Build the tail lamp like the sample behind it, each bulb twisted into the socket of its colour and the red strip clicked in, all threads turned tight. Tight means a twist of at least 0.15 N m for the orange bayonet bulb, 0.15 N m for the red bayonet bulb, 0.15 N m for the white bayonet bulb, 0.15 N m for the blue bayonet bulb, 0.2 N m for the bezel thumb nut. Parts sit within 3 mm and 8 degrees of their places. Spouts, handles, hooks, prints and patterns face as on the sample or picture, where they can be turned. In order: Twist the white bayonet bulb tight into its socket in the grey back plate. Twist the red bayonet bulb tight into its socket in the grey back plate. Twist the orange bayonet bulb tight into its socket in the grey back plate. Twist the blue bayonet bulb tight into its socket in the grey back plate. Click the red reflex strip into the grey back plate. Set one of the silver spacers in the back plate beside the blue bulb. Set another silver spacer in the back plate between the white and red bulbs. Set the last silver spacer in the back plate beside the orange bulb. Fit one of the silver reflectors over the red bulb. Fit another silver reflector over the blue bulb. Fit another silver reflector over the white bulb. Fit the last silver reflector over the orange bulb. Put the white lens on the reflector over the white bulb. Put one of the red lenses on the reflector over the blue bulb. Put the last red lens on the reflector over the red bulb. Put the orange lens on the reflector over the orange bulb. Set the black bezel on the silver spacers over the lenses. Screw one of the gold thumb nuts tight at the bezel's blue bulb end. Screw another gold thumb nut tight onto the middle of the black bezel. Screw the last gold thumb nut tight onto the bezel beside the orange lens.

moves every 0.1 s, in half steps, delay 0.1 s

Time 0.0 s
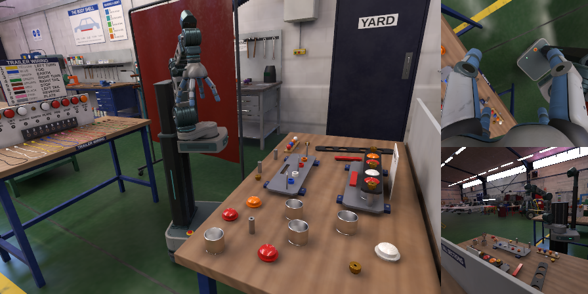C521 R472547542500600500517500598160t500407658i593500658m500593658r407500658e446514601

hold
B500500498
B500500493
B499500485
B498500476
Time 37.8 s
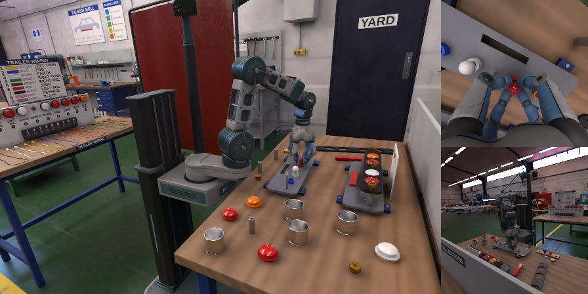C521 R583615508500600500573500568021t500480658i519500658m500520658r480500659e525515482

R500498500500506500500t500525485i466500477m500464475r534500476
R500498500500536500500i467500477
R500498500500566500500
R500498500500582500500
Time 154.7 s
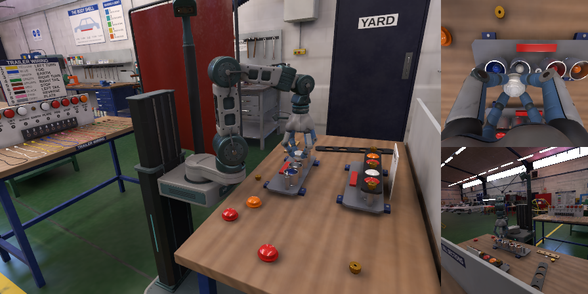C521 R572596484501600499596500527038t500471656i529500657m500529656r471500657e504514467

R496504520
hold
hold
hold
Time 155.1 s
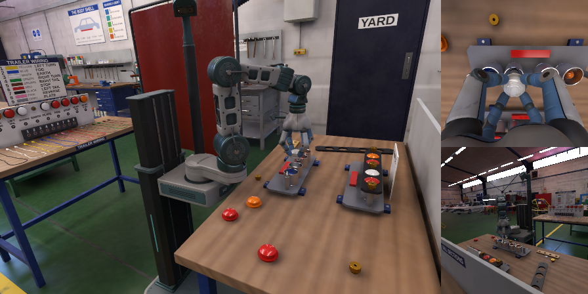C521 R571596488500600500596500527038t500471656i529500657m500529656r471500657e504514468

hold
R499512498
R499524498
R499532498
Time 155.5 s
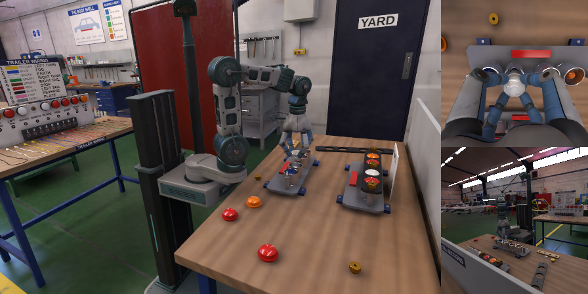C521 R571598487500600500596500527038t500471656i529500657m500529656r471500657e504514468

R500532500
R500530500
R500526500
R500520500
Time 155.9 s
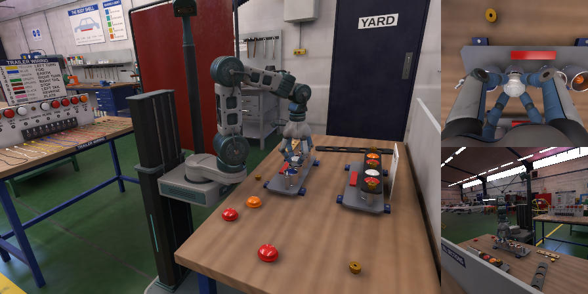C521 R571605487500600500596500527038t500471656i529500657m500529656r471500657e506514468

R500512500
hold
hold
hold
Rt500504499i492500497m500492497r508500497
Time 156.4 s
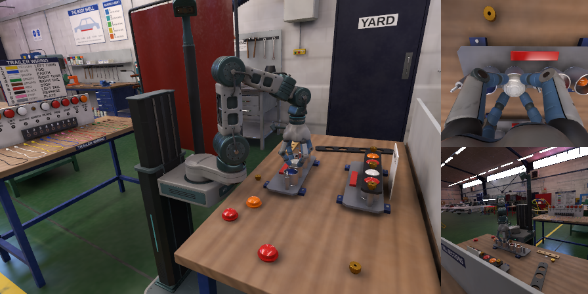C521 R571607487500600500596500527038t500471656i529500657m500529656r471500657e507514469

R500496500t500501500i501500500m500501500r499500500
R500488500t500498500i502500500m500502500r498500500
R500478500t500496500i504500500m500504500r496500500
R500470500t500494500i506500500m500505500r494500500
R500468500t500494500i506500500m500506500r494500500
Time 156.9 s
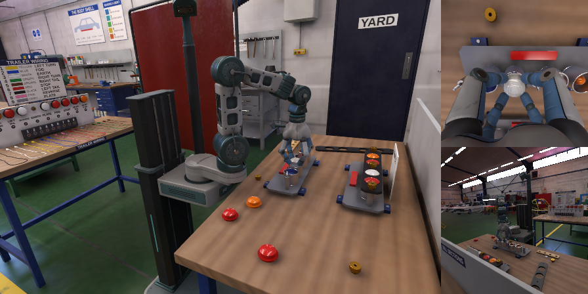C521 R571605487500600500596500527043t500469656i531500657m500531657r469500657e506514468

R500480500t500496501m500504501
hold
Ri501500501
Rm500501500
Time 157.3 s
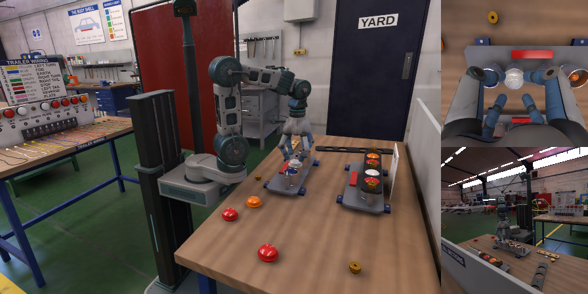C521 R571600487500600500596500527055t500463657i537500657m500537657r463500657e504514468

R498496496t500499500i502500501m500502500r499500501
R493484485i501500500
R485472467m500501500
R472476438t500499500r499500500
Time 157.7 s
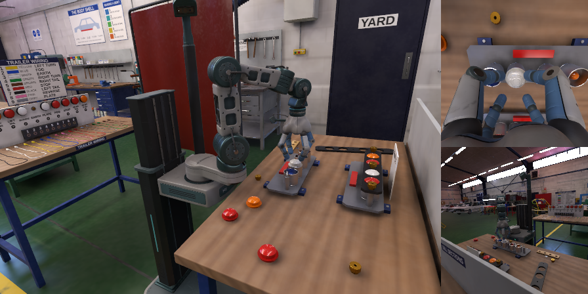C521 R570598485500600500596500527057t500462657i538500658m500538658r462500658e503514468

R460490413
R454502400
R455508397
R456512399
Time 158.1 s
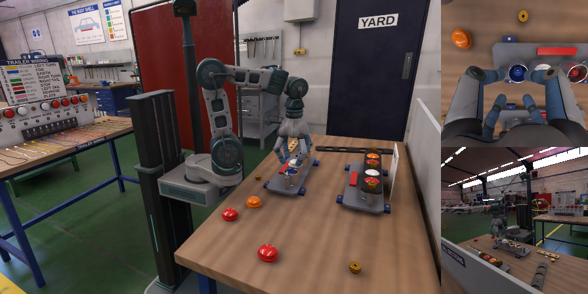C521 R562596467500600500596499527058t500462658i538500658m500538658r461500658e493514463

R456514399
R454512400
R454512400
R454512400
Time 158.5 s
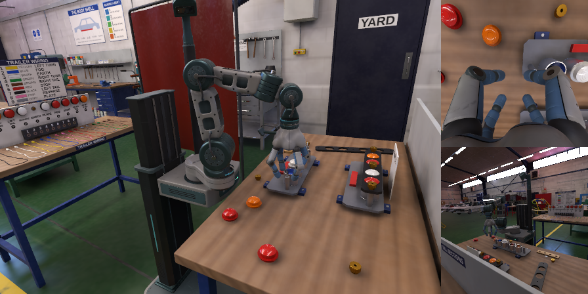C521 R552599445500600501596499527058t500462658i538500658m500538658r461500658e485515460

R456512399
R456512399
R456512399
R456512399
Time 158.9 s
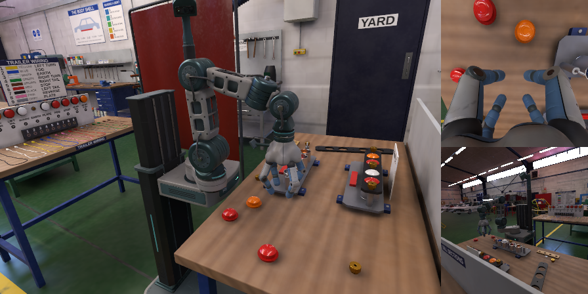C521 R543602424500600501596500527058t500462658i538500658m500538658r461500658e483514458

R454512400e500502462
R456514399
R457514401
R459514406
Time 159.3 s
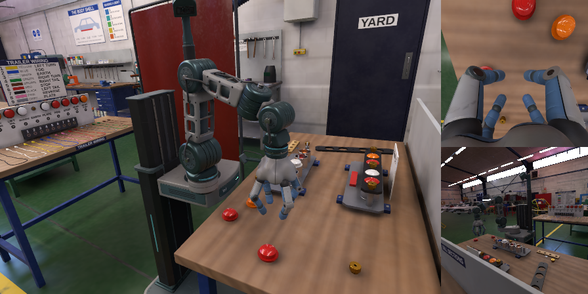C521 R533605402500600501596500527058t500461658i538500658m500538658r461500658e484514450

R462512416
R471514436
R483514457
R493508479
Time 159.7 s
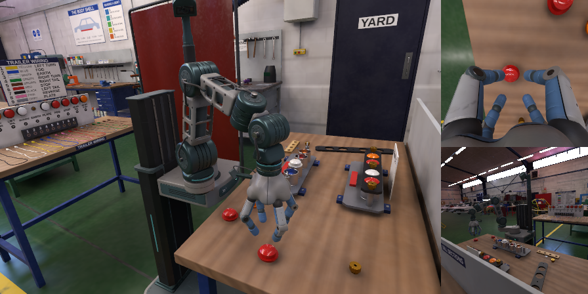C521 R526608387500600501596500527058t500461658i538500658m500538658r461500658e485516441

hold
hold
hold
hold
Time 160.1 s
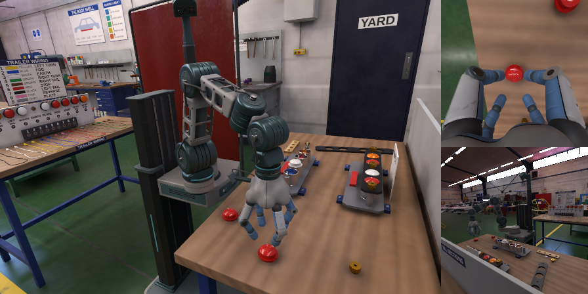C521 R525608385500600500596500527058t500461658i538500658m500538658r461500658e486517439

hold
R498518501
R496538502
R498548501
R498548501
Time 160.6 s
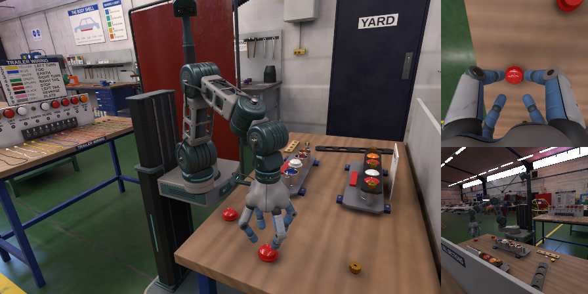C521 R525612385500600500596500527058t500461658i538500658m500538658r461500658e486517438

R500544500
R500536500
R500524500
R500514500t500506500i494500500m500494500r506500500
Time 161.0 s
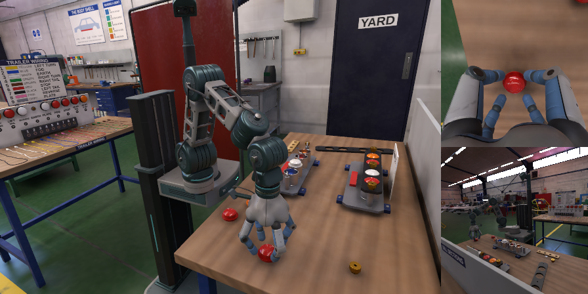C521 R525621385500600500596500527058t500461658i538500658m500538658r461500658e489518435

R500506500t500512500i488500500m500488500r512500500
R500502500t500512500i488500500m500488500r512500500
Rt500502499i497500499m500497499r503500499
R500500500t500504498i492500497m500492497r508500497
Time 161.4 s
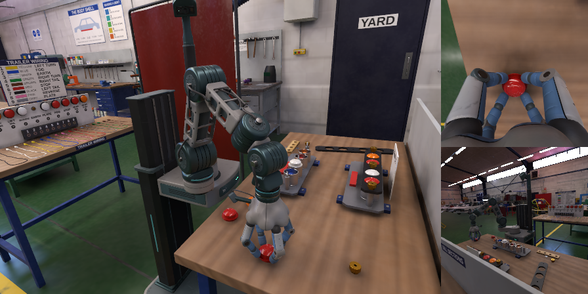C521 R525623385500600500596500527041t500471658i530500658m500531658r470500658e489519434

Rt500509495i485500493m500485493r514500493
Rt500512495i482500492m500481492r518500492
hold
hold
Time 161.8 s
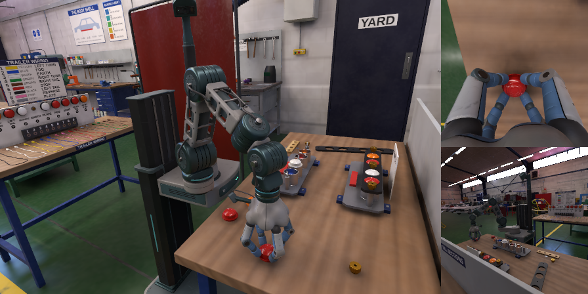C521 R525623385500600500596500527039t500472656i529500657m500529657r471500657e489519434

R507494515
R514488531
R522478554
R530472570
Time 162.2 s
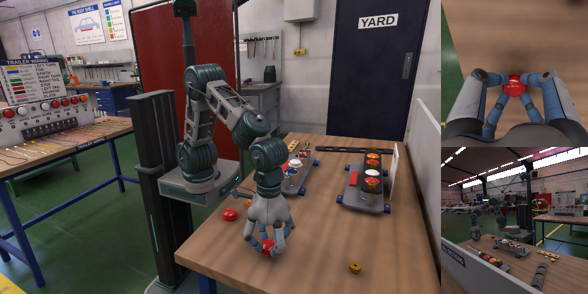C521 R527622389500600500596500527038t500472656i529500657m500529657r471500657e489518436

R536466583
R538464588
R539462590
R539462590
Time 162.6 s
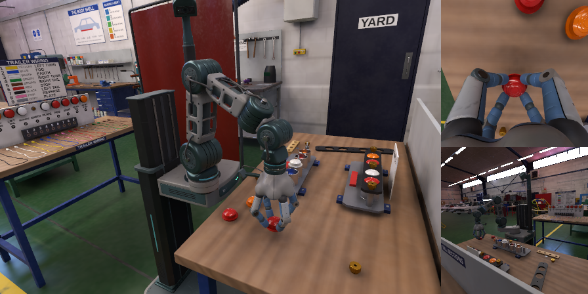C521 R535615407500600499596500527038t500472656i529500657m500529657r471500657e487515447

R540464592
R540464592e484498527
R539462590
R539462590
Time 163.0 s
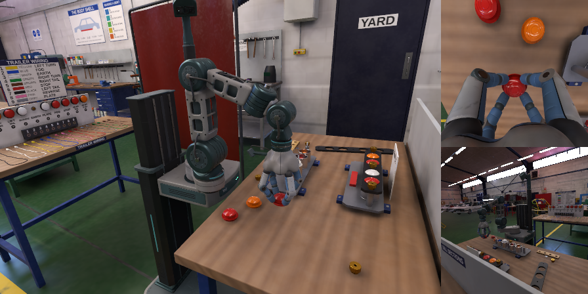C521 R543607426500600499596500527038t500472656i529500657m500529657r471500657e483514456

R540462592
R540464592
R539464590
R539464590
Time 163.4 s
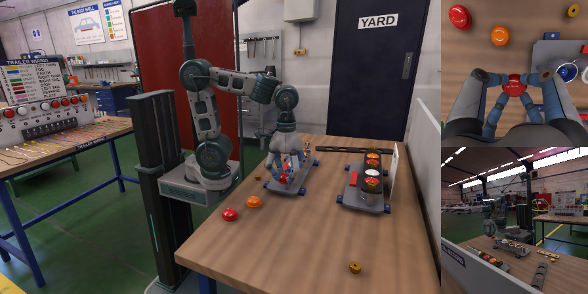C521 R551599445500600499596500527038t500472656i529500657m500529657r471500657e482515459

R540464592
R539468590
R538488582
R533508571
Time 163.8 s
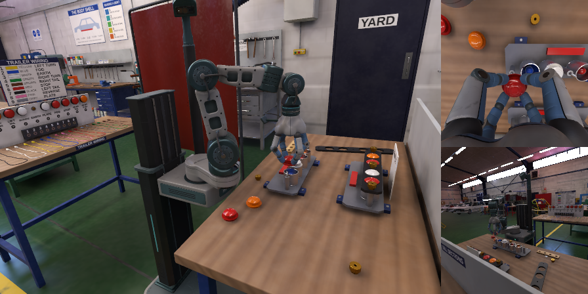C521 R559592465500600499596500527038t500472656i529500657m500529657r471500657e487515461

R521522545
R509528520
R500520504
hold
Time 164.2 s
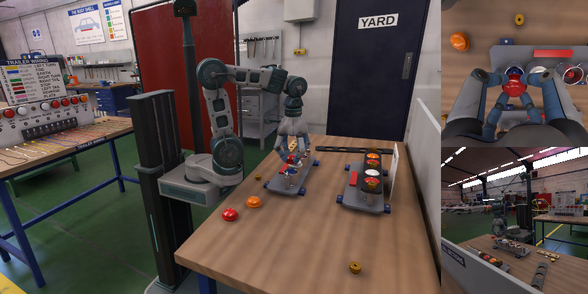C521 R563596473500600500596500527038t500472656i529500657m500529657r471500657e493514463

hold
hold
hold
R500512500
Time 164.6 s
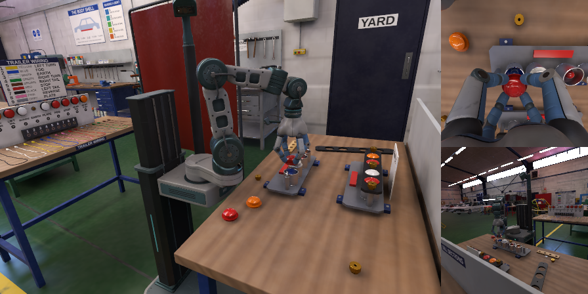C521 R563597473500600500596500527038t500472656i529500657m500529657r471500657e493514463

R500524500
R498530501
R500532500
R499532498t500509497r516500493
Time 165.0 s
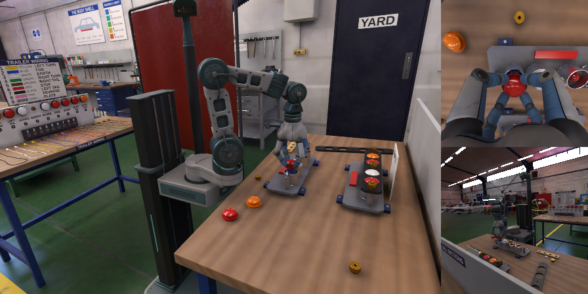C521 R563602473500600500596500527038t500472656i529500657m500529657r471500657e494514463

R499528498
R498518501
R500510500
hold
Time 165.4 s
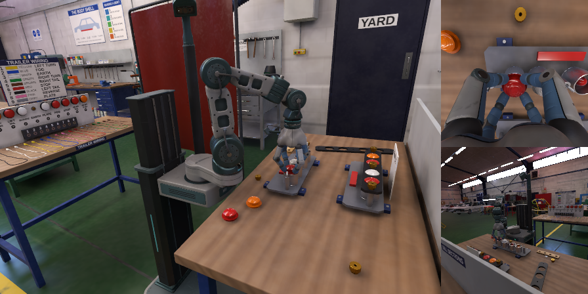C521 R563607473500600500596500527039t500471657i529500657m500529657r471500657e496514464

hold
R500500500
hold
Rt500507497i487500494m500486494r512500495
R500498500t500502499i496500498m500495498r504500498
R500496500t500499500i501500500m500501500r499500500
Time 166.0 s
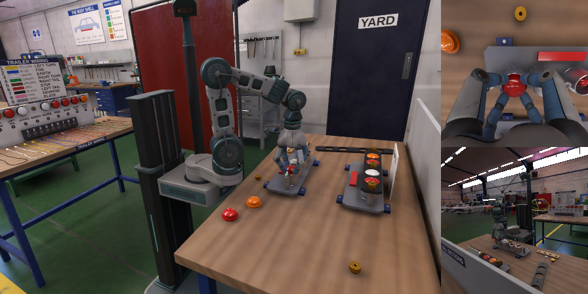C521 R563607473500600500596500527039t500471657i529500657m500529657r471500657e497514464

R500488500t500497500i503500500m500503500r497500500
R500480500t500495500i505500500m500505500r495500500
R500470500t500493500i507500500m500507500r493500500
R500468500r495500500
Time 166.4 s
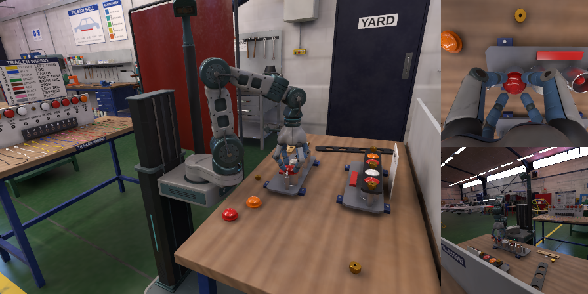C521 R563604473500600500596500527047t500467657i533500657m500533657r467500657e496514463

R500478500t500497501
Rm500501500
hold
hold
R488484492t500499500i501500500m500501500r498500500
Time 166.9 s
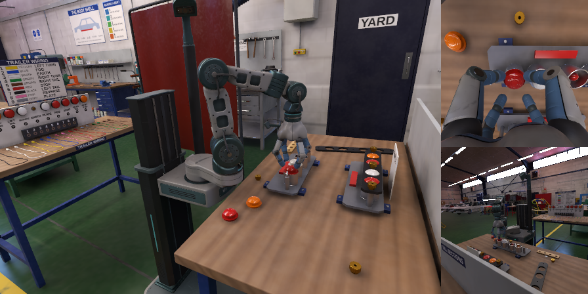C521 R563600473500600500596500527056t500463658i537500657m500538657r463500657e494514463

R472470482
R445478461r499500501
R422498446
R410510438
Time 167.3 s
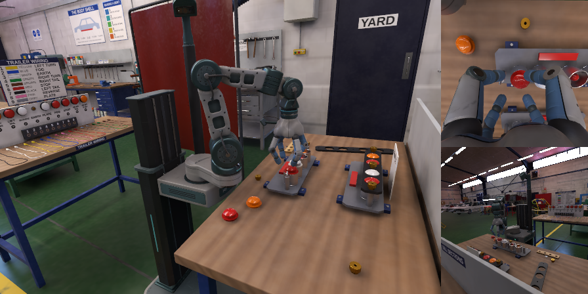C521 R557596469500600500596500527057t500462658i538500657m500538657r461500657e486515462

R410514438e410516486
R411518440e414514491
R410518438e420510493
R410518438e423502496
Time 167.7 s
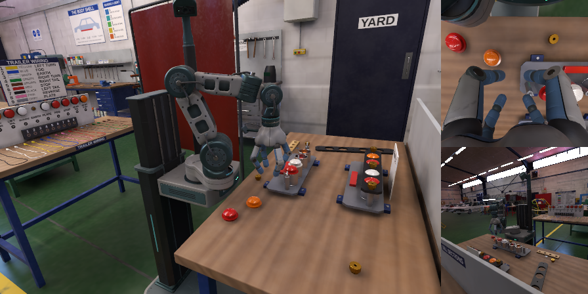C521 R538599456501600500596499527058t500462658i538500657m500539657r462500658e467519459

R410518438e428496502
R411518440e435492512
R413518439e446490521
R416518442e456488524
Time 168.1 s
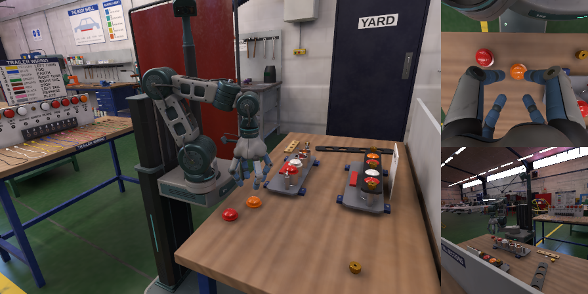C521 R519603443500600500596499527058t500462658i538500657m500539657r462500658e451519460

R423518447e470488525
R443518462e482488517
R464516475498502501500e493492508
R483510486
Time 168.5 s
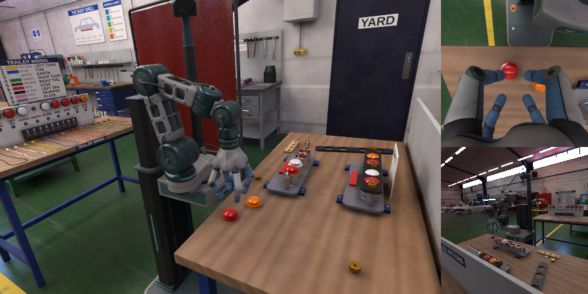C521 R503607432500600501596499527058t500462658i538500657m500539657r462500658e444516465

hold
hold
hold
R500518500
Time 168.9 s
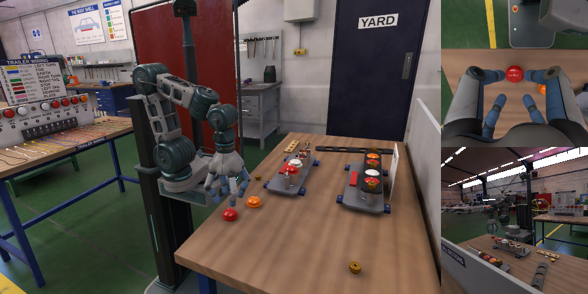C521 R501608430500600500596500527058t500462658i538500657m500539657r462500658e444515465

R500536500
R500548500
R500548500
R500544500
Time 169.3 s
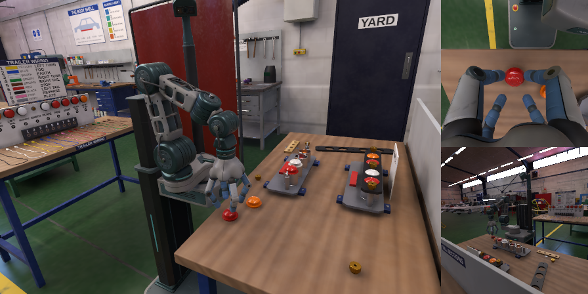C521 R501615430500600500596500527058t500462658i538500657m500539657r462500658e447515463

R501534502
R501524502
R500514500t500506500i495500501m500494500r507500500
R500506500t500512500i489500501m500488500r513500500
